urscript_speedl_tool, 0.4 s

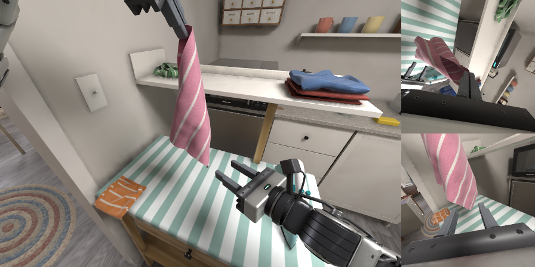R 71 297 266, -61 15 78, 79 0 62, 48. L -36 -4 346, 33 73 60, 26 -68 69, 2. Base. Head 6 34. Camera 1374, 0 56 83, 100 0 0

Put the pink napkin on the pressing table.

speedl(in_tool([-0.073, -0.009, 0.095, -0.24, 0.06, 0.05]), a=5) # right
rq_move(144) # right
speedl(in_tool([0.000, 0.000, 0.000, 0.00, 0.00, 0.00]), a=5) # left
rq_move(255) # left
set_base([0.000, 0.000, 0.000])
set_head([0.00, 0.00])
